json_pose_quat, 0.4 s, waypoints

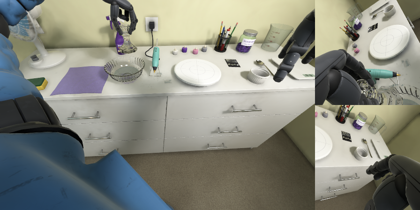R 552 17 271, 0 0 -100, 100 0 0, 96, tips 17 -13 122, 29 106 124, 6 107 125, -18 107 121. L 512 544 235, 0 1 -100, -92 39 0, 24, tips 17 -24 123, 25 -61 124, 6 -69 124, -14 -43 57. Camera 160 55 428, 50 45 -74, 67 -75 0
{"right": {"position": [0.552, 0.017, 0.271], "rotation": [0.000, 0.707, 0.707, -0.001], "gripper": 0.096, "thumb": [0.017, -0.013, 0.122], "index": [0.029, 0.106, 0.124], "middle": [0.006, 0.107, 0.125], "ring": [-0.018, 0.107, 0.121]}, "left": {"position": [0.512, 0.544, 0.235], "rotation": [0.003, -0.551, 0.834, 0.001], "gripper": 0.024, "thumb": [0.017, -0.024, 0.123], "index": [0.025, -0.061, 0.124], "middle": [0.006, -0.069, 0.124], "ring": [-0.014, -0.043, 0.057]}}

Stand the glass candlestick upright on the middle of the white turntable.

{"right": {"position": [0.554, 0.017, 0.247]}, "left": {"position": [0.512, 0.545, 0.238], "gripper": 0.010, "thumb": [0.019, -0.048, 0.116], "index": [0.024, -0.049, 0.120], "middle": [0.006, -0.052, 0.116], "ring": [-0.013, -0.042, 0.057]}}
